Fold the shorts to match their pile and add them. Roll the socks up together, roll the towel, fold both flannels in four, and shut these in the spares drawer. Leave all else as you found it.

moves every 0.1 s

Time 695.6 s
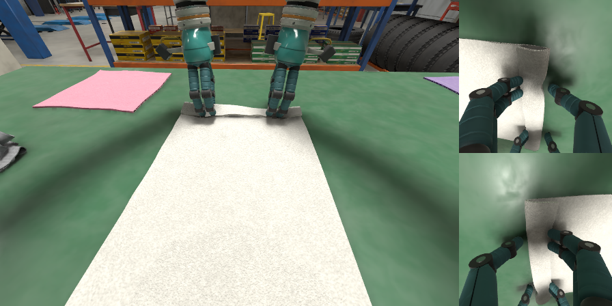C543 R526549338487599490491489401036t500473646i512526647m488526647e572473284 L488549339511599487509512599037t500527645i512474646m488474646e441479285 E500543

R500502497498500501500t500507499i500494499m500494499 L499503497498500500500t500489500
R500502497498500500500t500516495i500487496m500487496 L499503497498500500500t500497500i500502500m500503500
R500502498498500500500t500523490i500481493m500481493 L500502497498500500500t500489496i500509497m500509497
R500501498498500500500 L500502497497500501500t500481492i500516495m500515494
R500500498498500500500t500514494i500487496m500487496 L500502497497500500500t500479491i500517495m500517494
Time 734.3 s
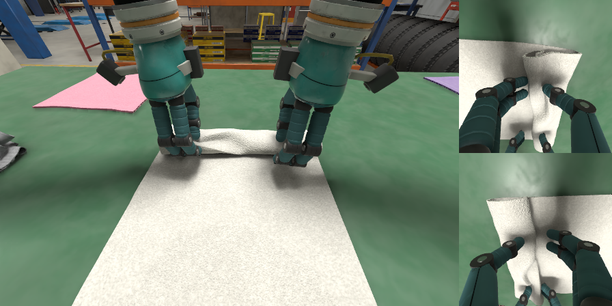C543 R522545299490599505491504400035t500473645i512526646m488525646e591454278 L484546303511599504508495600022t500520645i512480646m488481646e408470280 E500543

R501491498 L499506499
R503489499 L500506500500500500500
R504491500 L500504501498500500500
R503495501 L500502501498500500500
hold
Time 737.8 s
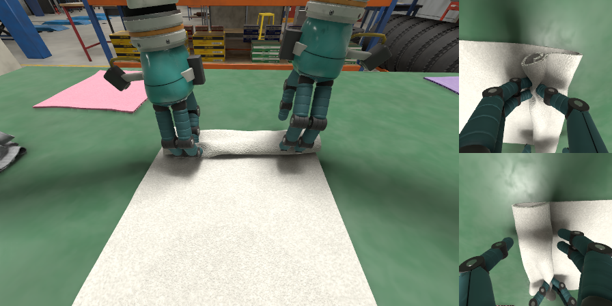C543 R525543308490600500491499400071t500455645i512543646m488543647e591454278 L483548303510599497509502600003t500509643i512490645m488488645e409472280 E500543

R500508503
R500508503499500500500
R500509502498500500500
R500508501498500500500
R500507500498500500500
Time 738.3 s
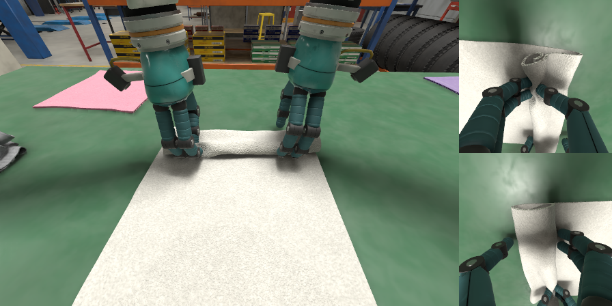C543 R525547309490599497491496400071t500455645i512543646m488543647e590457279 L483548303510599497509502600003t500509643i512490645m488488645e409472280 E500543

R500506500498500500500
R500504501
hold
R500500500
hold
Rt500502500i500498500m500498500
Rt500505500i500495500m500495500 L500501502
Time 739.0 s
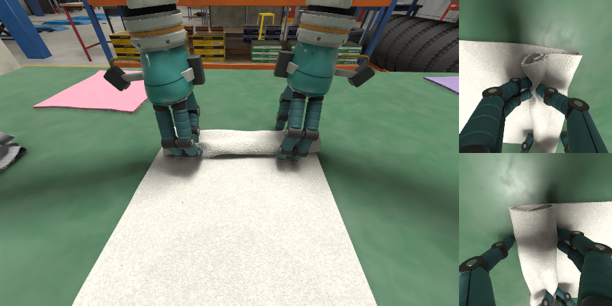C543 R525549309490599496491495401070t500456645i512543646m488543647e589459280 L483548303510599497509502600003t500509643i512489645m488488645e409472280 E500543

R500500501 L500500504
R500500502t500505500i500495500m500495500 L501500506
R500500502499500500500t500505500i500495500m500495500 L501500506
R500500502t500505500i500495500m500495500 L500499506
R500500502t500505500i500495500m500495500 L500499506
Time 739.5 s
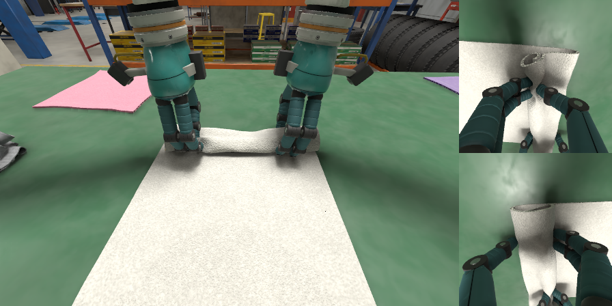C543 R525549310490599495491494401055t500463645i512536646m488536647e589459280 L484548306510599497508502600003t500509643i512489645m488488645e410472281 E500543

R500500502t500505500i500495500m500495500 L501500506
R500500502t500505500i500495500m500495500 L501500506
R500500502t500505500i500495500m500495500 L500500506
R500500502t500505500i500495500m500495500 L500500505
R500500502501500500500t500505500i500495500m500495500 L500501505
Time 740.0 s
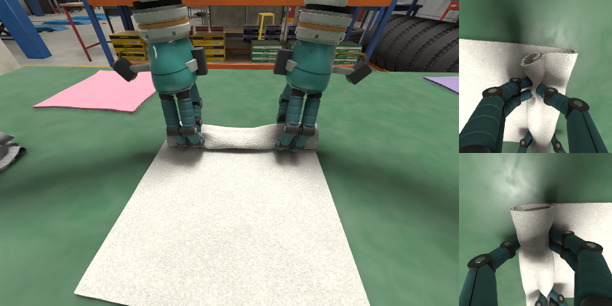C543 R525549311490599495491494401042t500470645i512529647m488529647e589459280 L484547309510599497509502600003t500509643i512489645m488489645e411472281 E500543

Rt500505500i500495500m500495500 L500501506
R500499502t500505500i500495500m500495500 L501500506
R500499502501500500500t500505500i500495500m500495500 L501500506
R500499502t500505500i500495500m500495500 L500500506
R501500501501500500500t500505500i500495500m500495500 L500500505i500514495
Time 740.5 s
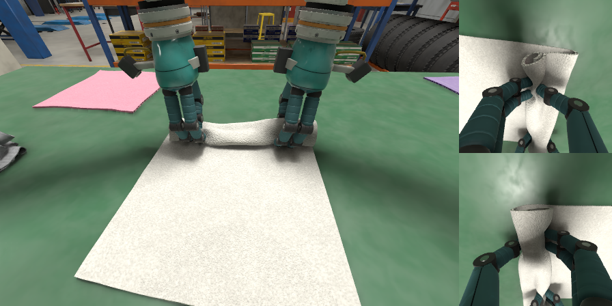C543 R525548312490599497491496400028t500477645i512522647m488522647e589459280 L484548312510599497508502600003t500509643i512489645m488489645e413472282 E500543

R500499501t500505500i500495500m500495500 L501500505
R500499500501500500500t500505500i500495500m500495500 L501501506
Rt500505500i500495500m500495500 L500501506t500483491m500515494
R500500500502500500500t500505500i500495500m500495500 L500500506i500514494
R500500500t500505500i500495500m500494500 L500500505
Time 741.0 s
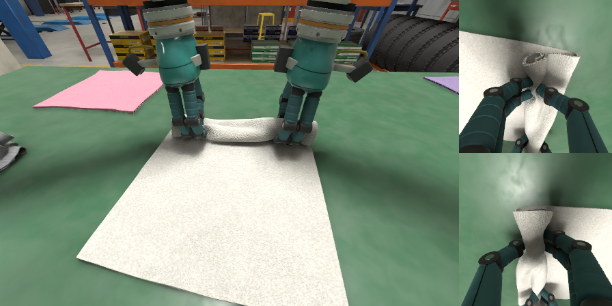C543 R525548312490599499492499400017t500483646i512516647m488517647e589458280 L484548315510599497509502600002t500509643i512490645m488489645e414472282 E500543

R500499499502500500500t500506500i500495500m500494500 L501500505
Rt500507499i500494499m500493499 L501500504
Rt500503499i500494500m500493499
Ri500494500m500492499
Ri500494500m500497499
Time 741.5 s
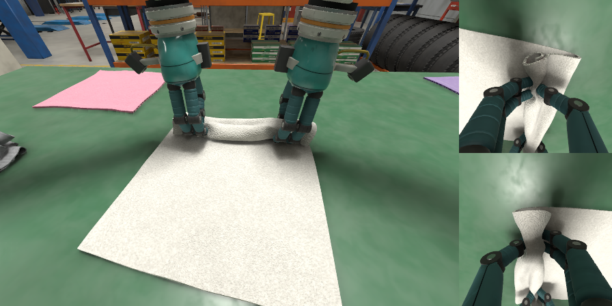C543 R525548312490599501492500400013t500482647i512512648m488513648e590458279 L485547316510599497509502600002t500509643i512490645m488489645e415472282 E500543

Ri500492499
Ri500492499
Ri500492499
Ri500494498
Rt500511496i500492496m500492497
R501499501503500500500t500520491i500485492m500486494 L499498500503500500500
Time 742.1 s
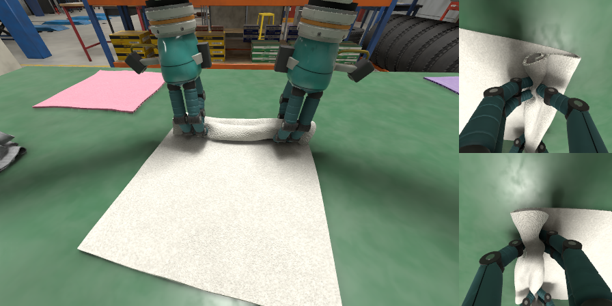C543 R525548312490600501491500400012t500482647i512508648m488513647e590458279 L485547316510599497509502600002t500509643i512490645m488489645e415472282 E500543

R501498503506500500500t500528486i500480489m500480491 L499496500507500499500
R500496504509500501500 L500494501509500498500e490491498
R500495504510500501500e504490498 L500493501511500498500
R501495505511499500500 L499494501512500498500
R501496507512499500500 L499495502512501497500t500482491
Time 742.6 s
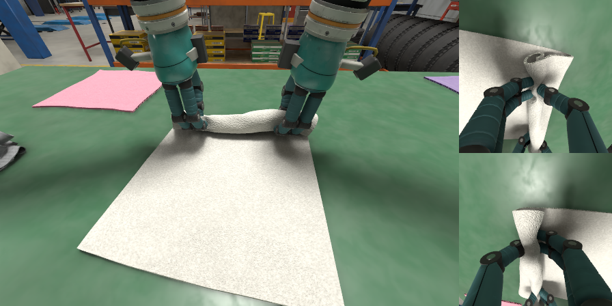C543 R526545314490598517492516402006t500484646i512506646m488509645e592454278 L484544317513598515508484598002t500510643i512490645m488490645e410468281 E500543

R500497508513500501500 L500497503513501497500
R500498510514500501500 L501497503514500497500
R501499510514499500500 L500498503514500497500m500515494
R501499510514499500500 L500499503513501498500t500481490
R500499506514499501500 L500499502513501498500i500514494
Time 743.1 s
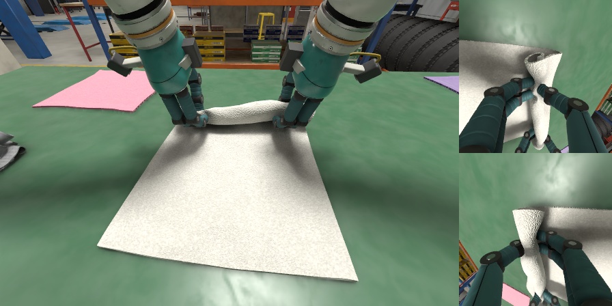C543 R526544320489590542493541409006t500484646i512505646m488508645e594455277 L485543319518590539508459591002t500510644i512491645m488490645e404470279 E500543

R500500501514499501500 L500500500513501497500
R500501498513499501500i500483492e504511498 L500502498513501497500
R499502495512499501500 L500503497512501498500
R499502494512499500500 L500502497511500498500
R499502493511500500500 L499503497510500498500e496511496
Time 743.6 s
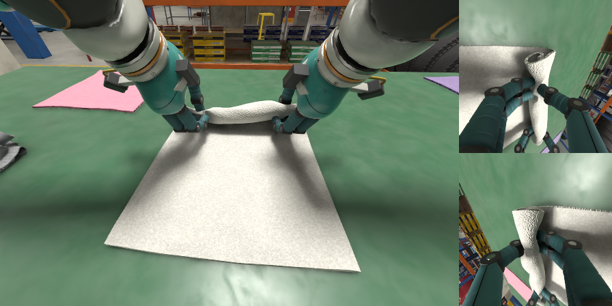C543 R526544319487578562494561421006t500483647i512505645m488507645e597462276 L485543319523578559507439579002t500510644i512492645m488491645e400476275 E500543

R499501495507500500500 L500502498506501499500
R500500498 L500501499
L500501500501500500500
hold
Lt500480489
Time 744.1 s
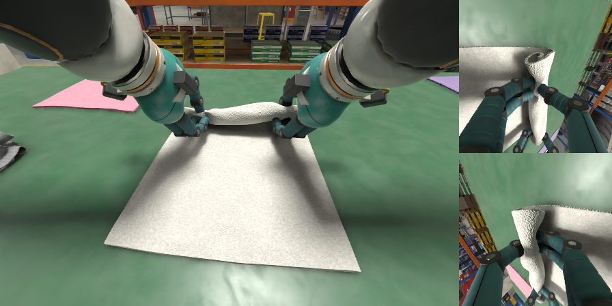C543 R526544318487574566494566425006t500483647i512504645m488507644e597464276 L485544319524574563507434575002t500510644i512492645m488491645e400478275 E500543

hold
hold
R500501499497500500500 L500502500496500501500
R500503499492500500500 L500504500492499501500
R500503500490501500500 L501504500490499501500
R500503501490501500500e495487502 L501503501490500502500
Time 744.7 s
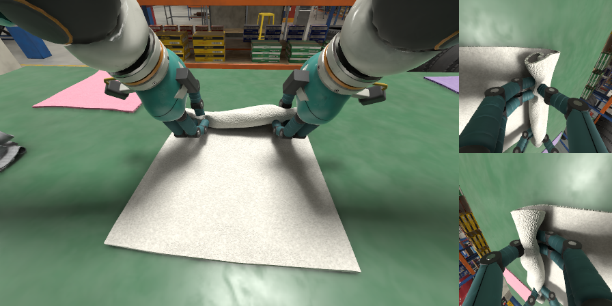C543 R526545318488580559493558419006t500483647i512504645m488507645e597462276 L485545318522580556507442581002t500510644i512492645m488491645e401476276 E500543

R500501501493500500500 L500501501493500501500
R500500500
hold
L500500500
hold
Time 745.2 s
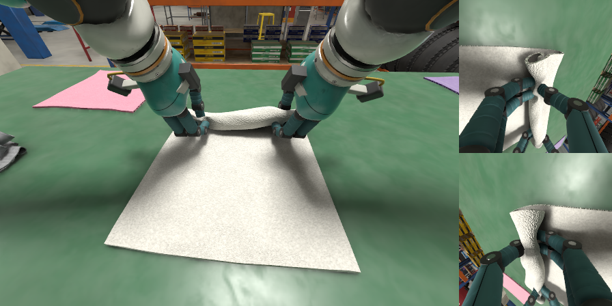C543 R526546318488584554493553416006t500483647i512505646m488508645e595459277 L485546318522584551507447584002t500510644i512492645m488491645e402474277 E500543

R500499502t500521490i500489495m500491496 L500500499500499501500t500486493i500508496m500509496
R499498503499501499500t500506496i500505499m500504500 L499501497499499502500t500500499i500496500m500497500
R499498501496501499500t500493499i500518501m500515502 L499501495496500502500t500513501i500486501m500486501
R500499497493501499500t500490499i500520501m500517502 L499500495493500502500t500516501i500484501m500485501
R500500495491500500500t500489500i500519501m500516501 L500500495492499501500t500517501i500485501m500485501
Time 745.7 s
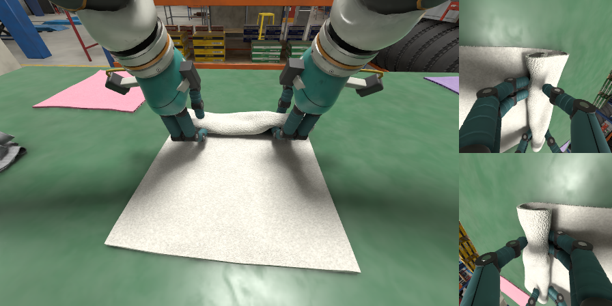C543 R525546317489588547492547412027t500477646i512521646m488521647e594457277 L484546316519588545508453588026t500522645i512479646m488479646e403473277 E500543

R499500494491500500500t500494500i500509500m500508500 L500500494491499501500t500508501i500493501m500493501
R500500494490501499500t500498500i500502500m500502500 L500500493490500502500t500502500m500498500
R499500493489500500500t500501500 L500500493489500502500
R499499492487500500500t500501500 L499500493487499502500m500501500e507491505
R500499492486501499500m500499500 L499499492486499503500t500499500
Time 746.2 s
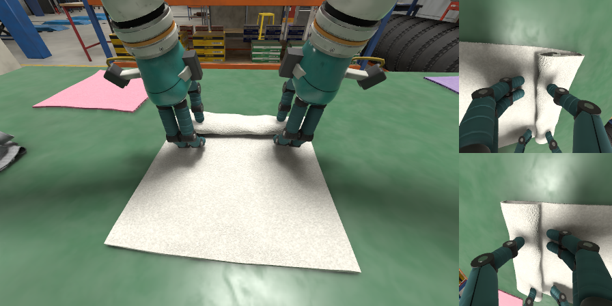C543 R525546313490596527492526404035t500474646i512525647m488526647e593454278 L484546312515596525508474596035t500527645i512475647m488475646e405469279 E500543

R499498492486501499500e494494502 L499499491486500503500
R499498491486500500500e494496502 L500498491486500502500
R499499491488500500500 L500498491489500502500
R499500491491500500500 L500499491492500502500
R499499491494500500500 L499498492493500501500
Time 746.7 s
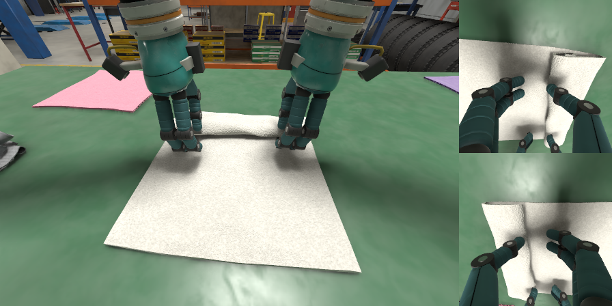C543 R524545307490599506492505400035t500474646i512525647m488525647e591452279 L484545306511599504509495599034t500526645i512475647m488475647e409468281 E500543

R500499491495500500500 L499499492494500501500
R500500492496500500500 L499500492496500501500
R500500493497500500500 L500500492
R499500493 L499500493
R499500494 L499501494
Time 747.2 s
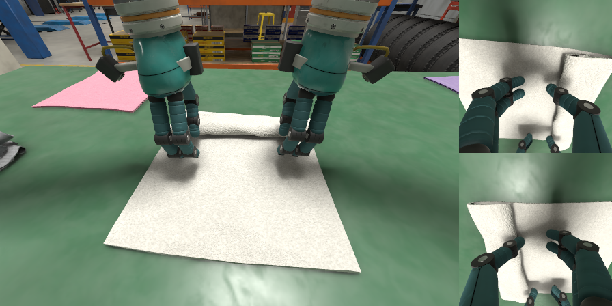C543 R524545303490599501492500400035t500474646i512525647m488525647e591453278 L483545302510599500509499600034t500526645i512475647m488475647e409468281 E500543

R500500496
L500500499
hold
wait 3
L500499500
hold
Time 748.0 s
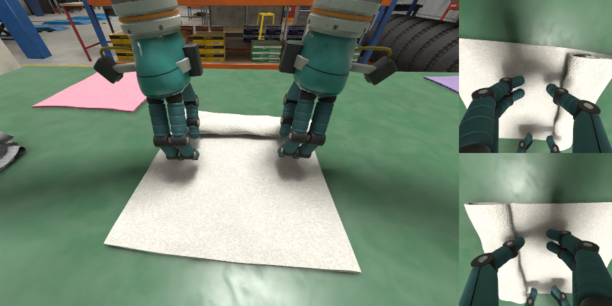C543 R524545302490599501492500400035t500474646i512525647m488525647e591453278 L483545301510599500509500600034t500526645i512475647m488475647e408468281 E500543

hold
hold
R500496501t500497500i500502500m500502500 L500496502t500502500i500498500m500498500
R500493503 L501492504499500500500
R500495506499500499500t500498500 L501493506498500500500t500502500
R500499508497500499500 L501498508497500501500
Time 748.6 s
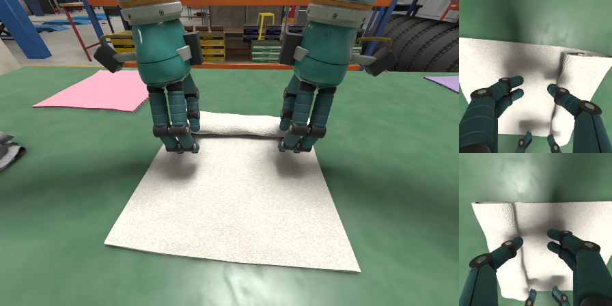C543 R524543304490600499492499400039t500471646i512527647m488527647e591452278 L483543303510599497508502600038t500528645i512473647m488473647e409467281 E500543

R500500511496500500500 L501501512497500501500
R501500513496500500500 L501501515496500501500
R501500514496500499500 L501500519496500501500
R501500516496500499500 L502500521496500501500
R501500518496500500500 L502500522496500501500
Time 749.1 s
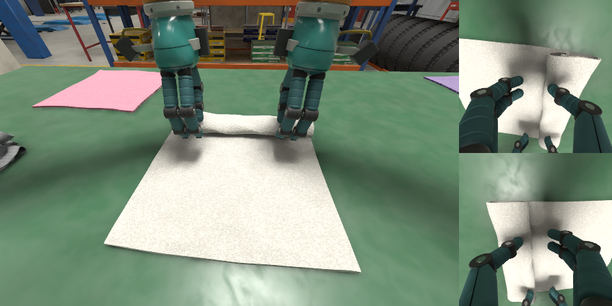C543 R525543312491599491491491401039t500471646i512527647m488527647e588455280 L484543313508599490508510599038t500528645i512473647m488473647e415468283 E500543

R501500519496500500500 L502501523496501501500
R501500519496500499500 L502501523496501502500
R501501518496500499500 L501500522497500502500
R501501516496500499500 L501500520497500501500
R500501514496500499500 L501501518496500501500
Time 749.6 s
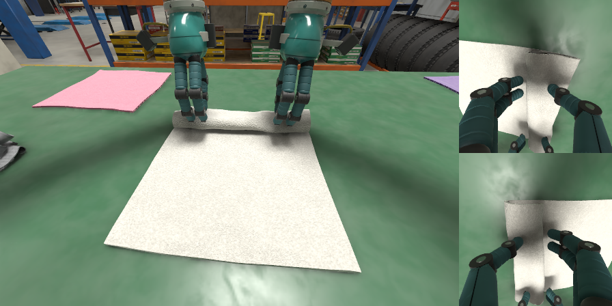C543 R525543321492598483491482402039t500471646i512527647m488527647e581459283 L485543324505598482509518598038t500528645i512473647m488473647e427470286 E500543

R500501512497500500500 L501501514497500501500
R501502510498500500500 L501501510498500501500
R501505506 L501506507
R500510504 L501511505
R500513504 L500514504
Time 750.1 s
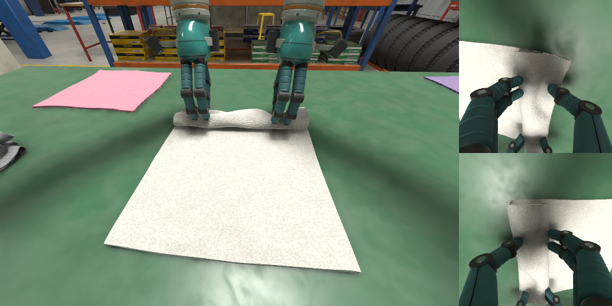C543 R525546325492598480492479403039t500471646i512527647m488527647e576464284 L486546329504598479509521597038t500528645i512473647m488473647e435473286 E500543

R501512504500500500500 L500513503
R500508502 L500508502500500500500
R500505500 Lt500503501
Rt500497501i500501500
Rt500496501 Lt500505502
Rt500495501
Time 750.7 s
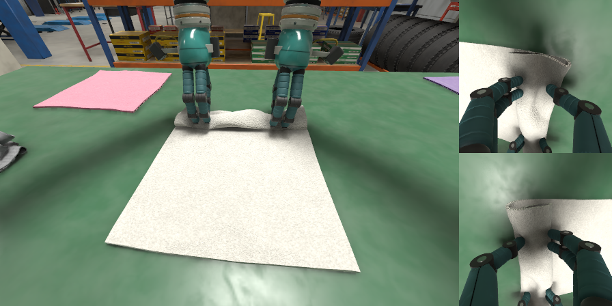C543 R526548327492598481491480402036t500474644i512528647m488527647e575466285 L486548330505598480509520598036t500525644i512472647m488473647e437475286 E500543

R500502498t500488501i500506500m500506500 L500504499t500513502i500494500m500493500
R500500497501500500500t500477501i500514500m500515500 L500502498501500500500t500524501i500485500m500482499
R500498497503500499500t500469500i500519500m500519500 L500499497503500500500t500533500i500481500m500478499
R501496498504500499500t500469499i500515500 L499497497504500500500t500534499m500485500
R501494499504500500500t500476498 L499495498504500500500t500527497m500493500
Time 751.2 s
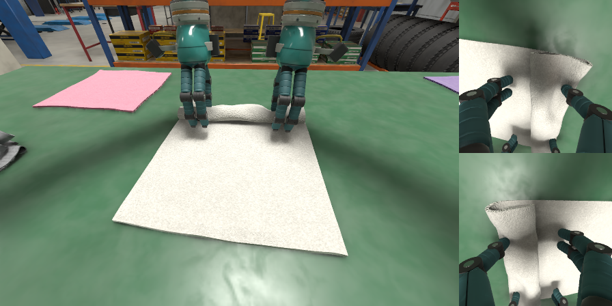C543 R526547325493599486491485401083t500445645i512545647m488545647e577463284 L486547329505599485509515599084t500555645i512455647m488453646e432473286 E500543

R500492499504500500500 L499492499504500500500m500499500
R500490499504500500500t500502500 L500490499504500499500t500506499
R500490501505500500500t500512502e503487498 L500490499504500499500t500491502
R500491503505500500500t500514502 L500491499504500500500t500485503
R500492504504500500500t500510501 L500491500504500500500t500485502
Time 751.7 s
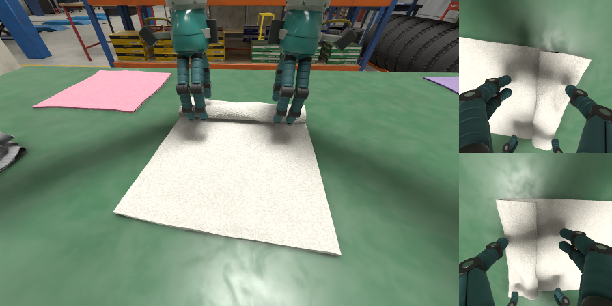C543 R526542326493600495491494401081t500448645i512547647m488546647e580457283 L486542329505600493509506599084t500555645i512453647m488453646e427469286 E500543

R500495503502500499500 L500494500503500500500
L500496501
R500499500 Lt500498500
R500501500500500500500
hold
R500500497 L499501497
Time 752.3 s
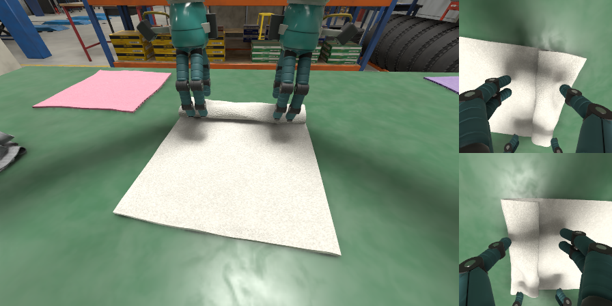C543 R526540327494600496491496400078t500451645i512547647m488546647e580456283 L486540329505600495509504600078t500548645i512453647m488453646e426467285 E500543

R499500490501500500500 L497501491501500499500
R499501484 L495501486
R498501481 L495501484501500500500
R498501480501500500500 L496501483
R499501480 L495501483501500500500
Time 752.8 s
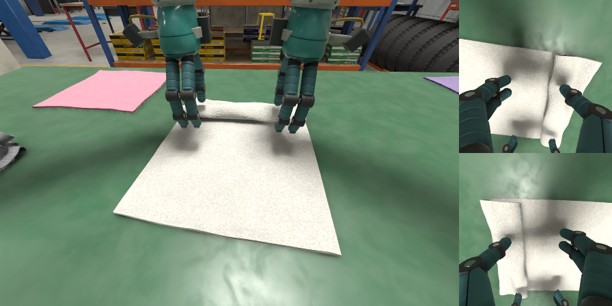C543 R525541317494600499491498400078t500451645i512547647m488546647e584453281 L483540321506600497509502600078t500548645i512453647m488453646e419466284 E500543

R498501481501500500500 L495502483
R498502483 L496503484501500500500
R499503485501500500500 L497504486
R499505486 L498505487
R499508488501499500500 L499508488501500500500
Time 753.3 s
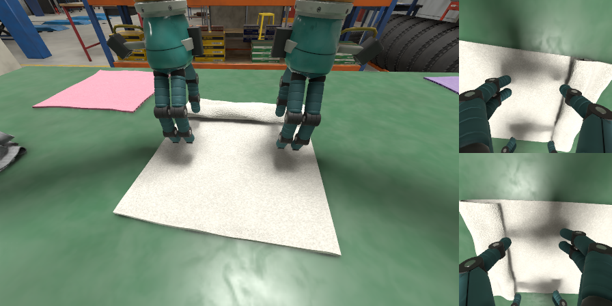C543 R524542309494600501491500400078t500451645i512547647m488546647e587451280 L481543313506600499509500600078t500548645i512453647m488453646e413466282 E500543

R499513490 L499513491
R499516493 L500516494e499505500
R500516497 L500515497e501505500
R500512500 L500511499
L500506500
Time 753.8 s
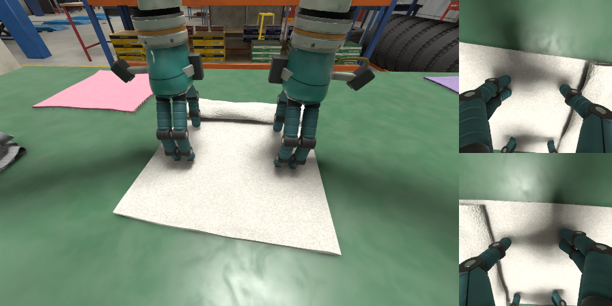C543 R523549306494600501492501400078t500451645i512547647m488547647e586455280 L481550310506600500509499600078t500548645i512453647m488453646e412469282 E500543

hold
Ri500498500m500498500
Rt500504500i500496500m500496500
R500501499t500506500i500494500m500494500 L500501498
R500501496t500505500 L499501494
R500501493 L499501490
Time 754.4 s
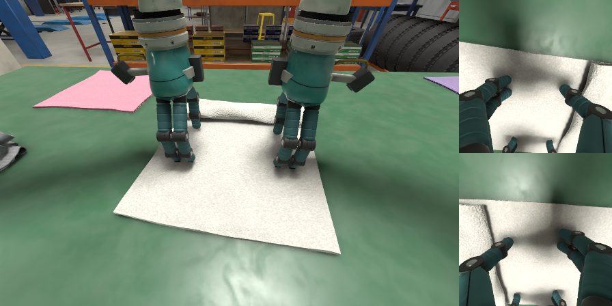C543 R523550305494600501492500400070t500456645i512543646m488542647e586455281 L481550309506600500509500600078t500548645i512454646m488453646e412469282 E500543

R500500491t500502500i500496500m500497500 L499501487m500500501
R500500489t500502500m500497500 L499501485
R499501489 L498501484
R499501489i500499501e500496500 L498501484
R499500488m500499500e500495500 L498501484
